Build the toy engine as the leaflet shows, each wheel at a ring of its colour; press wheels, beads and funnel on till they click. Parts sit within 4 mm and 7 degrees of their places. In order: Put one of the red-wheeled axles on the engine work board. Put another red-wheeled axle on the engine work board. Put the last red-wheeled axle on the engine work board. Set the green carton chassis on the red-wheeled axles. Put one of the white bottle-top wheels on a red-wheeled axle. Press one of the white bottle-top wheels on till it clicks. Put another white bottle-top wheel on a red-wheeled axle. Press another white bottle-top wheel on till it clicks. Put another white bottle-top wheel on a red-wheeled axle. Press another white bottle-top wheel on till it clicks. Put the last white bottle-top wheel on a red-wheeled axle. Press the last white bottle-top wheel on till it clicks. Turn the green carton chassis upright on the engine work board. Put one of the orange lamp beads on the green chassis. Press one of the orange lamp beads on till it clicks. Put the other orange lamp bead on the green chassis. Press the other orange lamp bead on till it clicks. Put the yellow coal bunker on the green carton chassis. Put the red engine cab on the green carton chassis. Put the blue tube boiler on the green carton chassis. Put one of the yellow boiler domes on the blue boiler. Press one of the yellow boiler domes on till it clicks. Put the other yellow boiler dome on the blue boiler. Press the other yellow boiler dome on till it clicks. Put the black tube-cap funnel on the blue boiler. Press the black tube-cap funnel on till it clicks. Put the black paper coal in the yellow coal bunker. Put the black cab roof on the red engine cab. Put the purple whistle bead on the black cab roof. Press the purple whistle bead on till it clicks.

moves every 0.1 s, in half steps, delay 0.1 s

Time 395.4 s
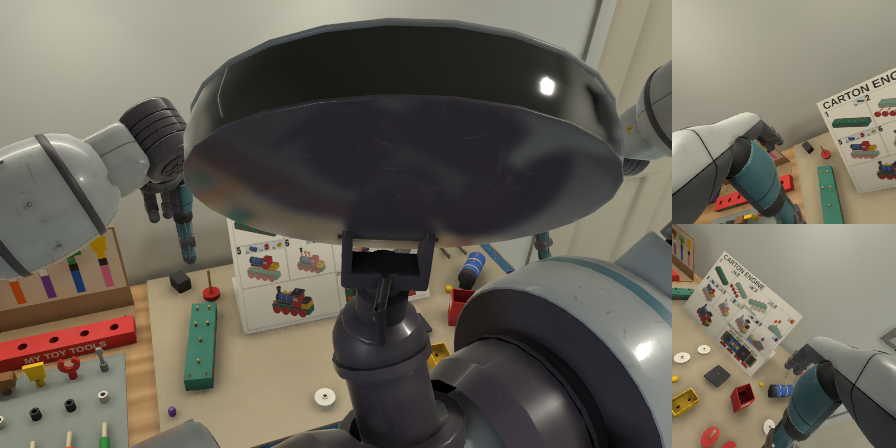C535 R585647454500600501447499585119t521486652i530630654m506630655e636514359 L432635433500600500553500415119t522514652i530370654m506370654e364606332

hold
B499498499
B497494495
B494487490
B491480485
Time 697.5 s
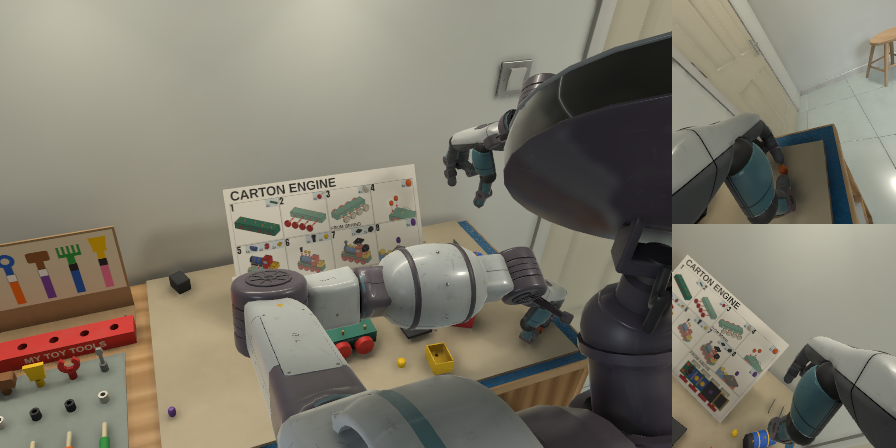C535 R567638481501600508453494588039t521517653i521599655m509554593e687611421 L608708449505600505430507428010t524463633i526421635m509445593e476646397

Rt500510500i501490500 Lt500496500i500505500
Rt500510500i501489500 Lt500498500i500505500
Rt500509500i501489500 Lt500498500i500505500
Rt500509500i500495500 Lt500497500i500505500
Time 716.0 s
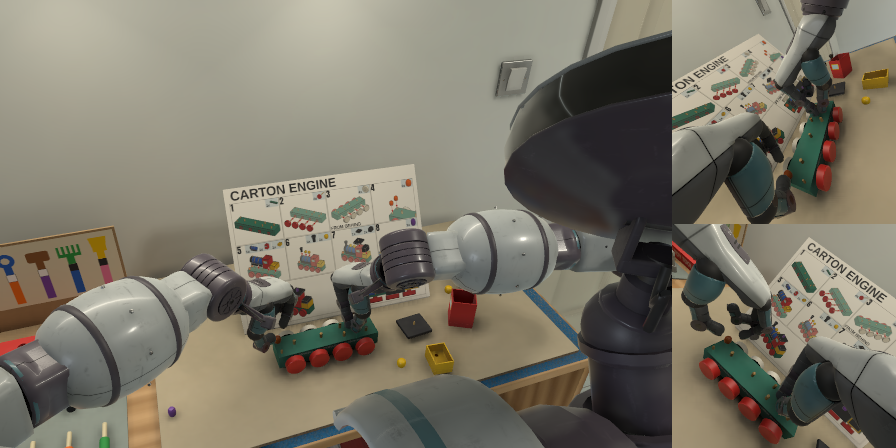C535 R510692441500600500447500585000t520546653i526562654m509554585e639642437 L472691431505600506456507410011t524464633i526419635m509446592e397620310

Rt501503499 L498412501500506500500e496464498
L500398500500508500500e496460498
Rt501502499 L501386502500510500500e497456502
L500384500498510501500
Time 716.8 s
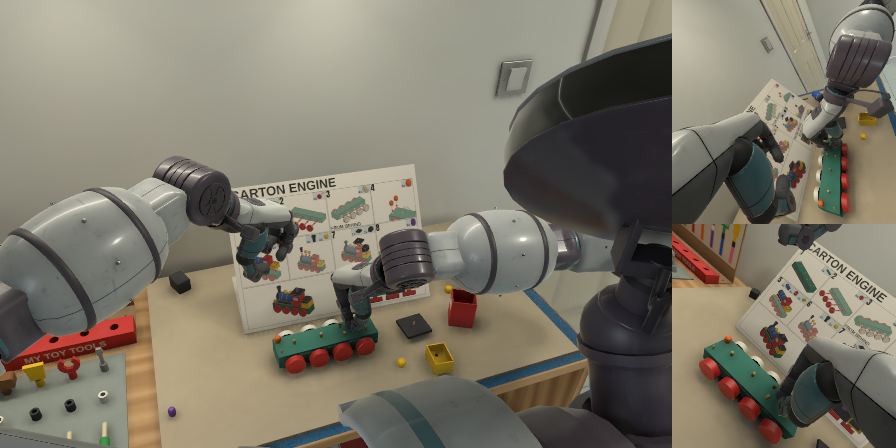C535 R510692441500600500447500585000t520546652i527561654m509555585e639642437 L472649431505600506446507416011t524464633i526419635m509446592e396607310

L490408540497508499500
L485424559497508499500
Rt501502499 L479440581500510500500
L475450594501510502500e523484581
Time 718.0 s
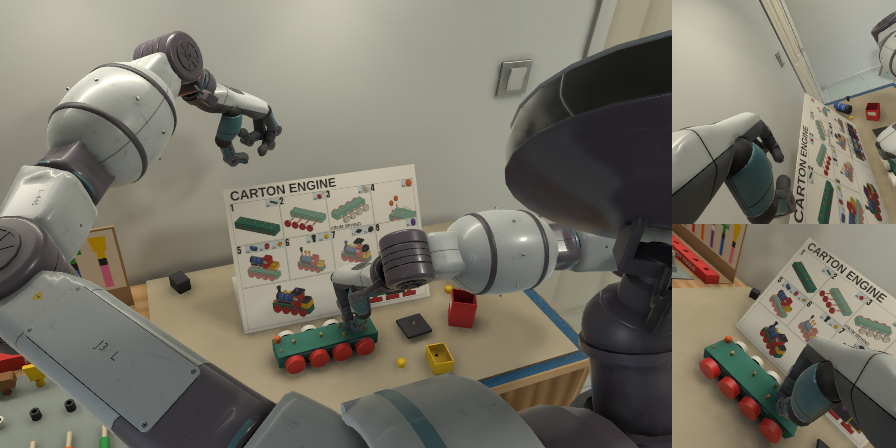C535 R510692441500600500447500585000t519547653i527560654m509555582e639642437 L459627484506600503430507429011t524464633i526419635m509446592e414599357

L479566581502508503500
Rt503510497 L484580562502508503500
Rt503509498i501497499 L489596541502508503500e531540535
Rt502504499i500502500 L490608522501508502500e520546519
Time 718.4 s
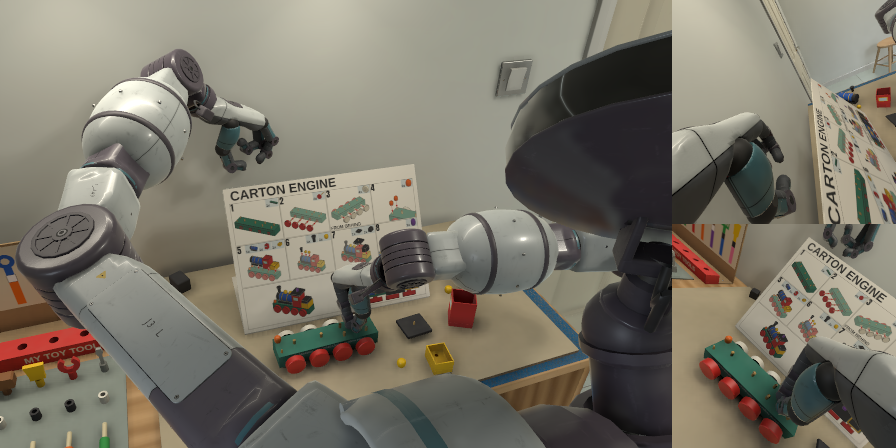C535 R510692441500600500447500585000t519547653i526560654m509556579e639642437 L455641499506600504425507434011t524464633i526419635m509446592e426605372

Rt502503499i500503500m500499503 L493616508501508502500e511554507
Rm500499505 L498620504503508501500e508560502
Rm500499505 L500620500501508502500e511558503
L500618500501510502500e516556505
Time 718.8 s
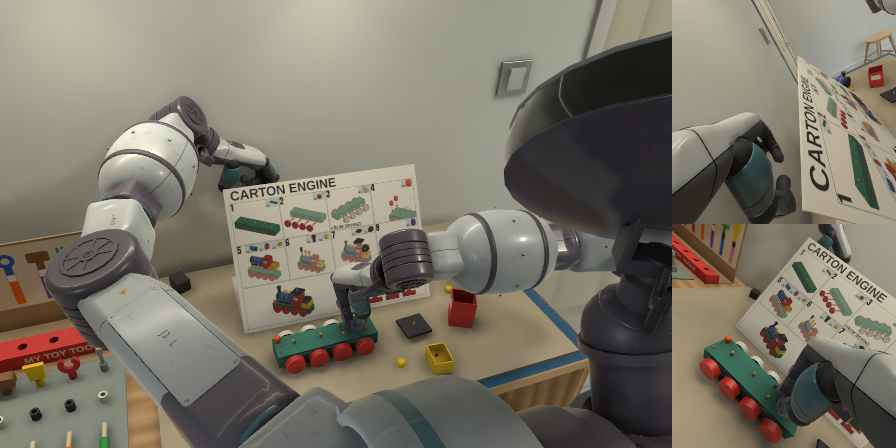C535 R510692441500600500447500585000t519546653i527561654m509555583e639642437 L454665501506600504421507439011t524464633i526419635m509446592e429616375

Rt501503499i500503500m500500502 L501618502500510500500e525554511
L501614502500508500500e526552513
L498600501501506502500e525546511
L498584501501506502500e525538511
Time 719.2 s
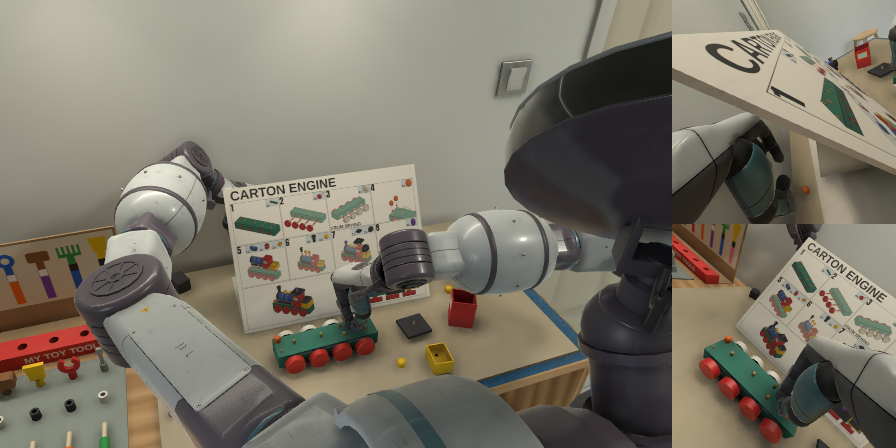C535 R510692441500600500447500585000t519546652i527561654m509554585e639642437 L454692501506600504417507445011t524464633i526419635m509446592e435630378

L500562500e519526510
L500544500500502500500
Rt501502499i500503500 L500520500
L500510500
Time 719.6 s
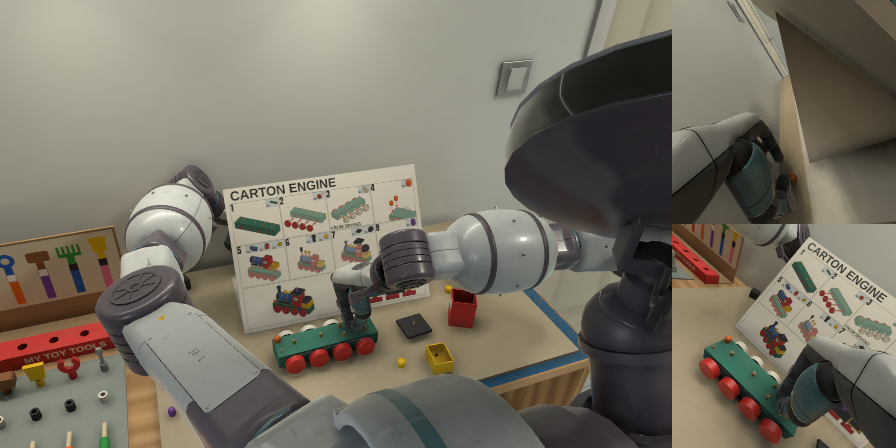C535 R510692441500600500447500585000t519546652i527561654m509554585e639642437 L454702501506600504416507447011t524464633i526419635m509446592e438634379

Ri500504500
hold
hold
L499508498
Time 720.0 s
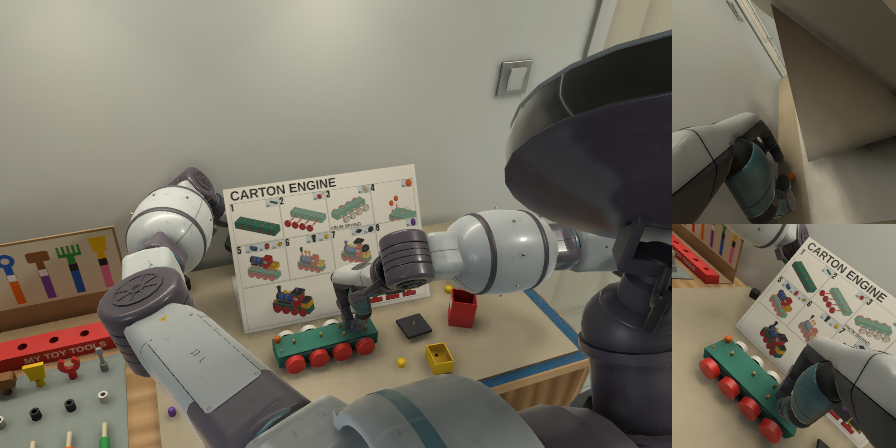C535 R510692441500600500447500585000t519546652i527561654m509554585e639642437 L454702501506600504416507447011t524464633i526419635m509446592e439634380

L498516497
Rt501502500 L498524497
L500526496
L501522497
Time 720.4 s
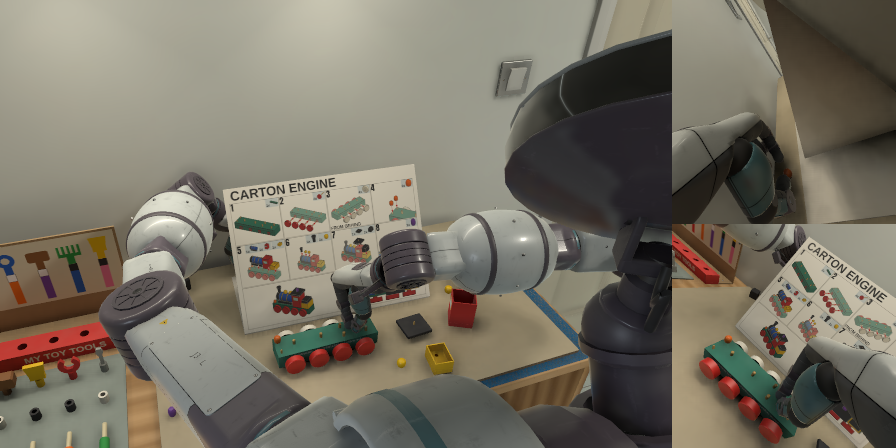C535 R510692441500600500447500585000t519546652i527561654m509554585e639642437 L454706500506600504416507447011t524464633i526419635m509446592e439636379

L499514498
Rt501501499 L500504500
hold
hold
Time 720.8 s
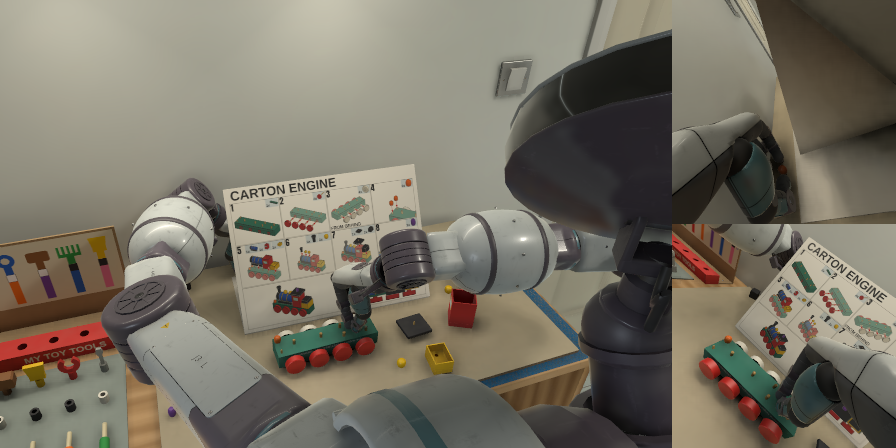C535 R510692441500600500447500585000t519546652i527561654m509554585e639642437 L454708500506600504416507447011t524464633i526419635m509446592e440637379

Ri500504501
Rt501506499i500500499
Rt502509498i501497498m500500498 L500504500
Rt502510498i500496498m500500496
L500504500
Rt502510498m500500497
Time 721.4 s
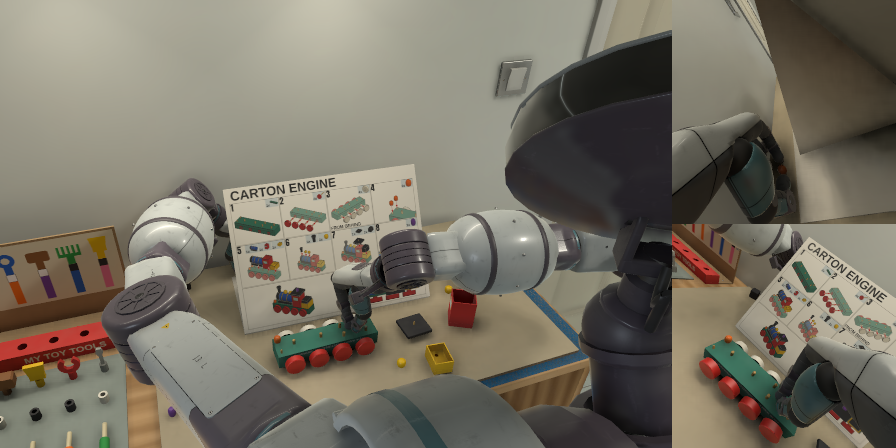C535 R510692441500600500447500585000t519547652i527560654m509555582e639642437 L454708500506600504416507447011t524464633i526419635m509446592e440637379

Ri500496498m500501497 Lt501500501
Rt503510498
hold
hold
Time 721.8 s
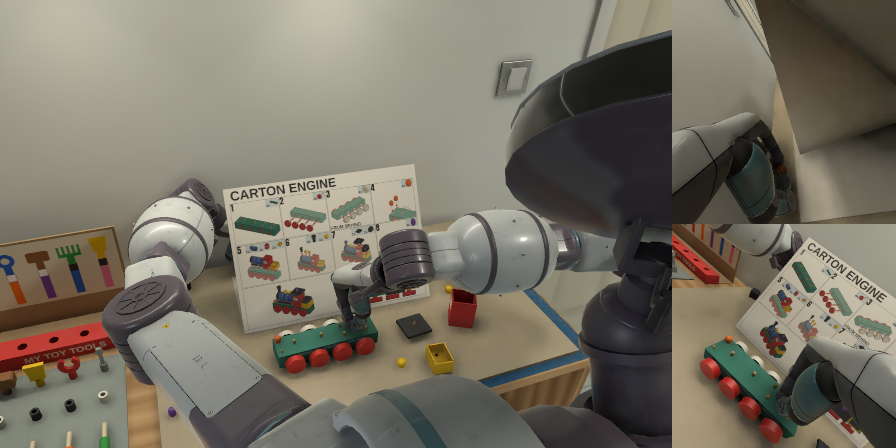C535 R510692441500600500447500585000t519547653i527560654m509555579e639642437 L454708500506600504416507447011t524464633i526419635m509446592e440637379

Rt502503500i499503501
Rt502502499m500499503
Ri500503501m500499505
Rt502501499i500502500m500499507
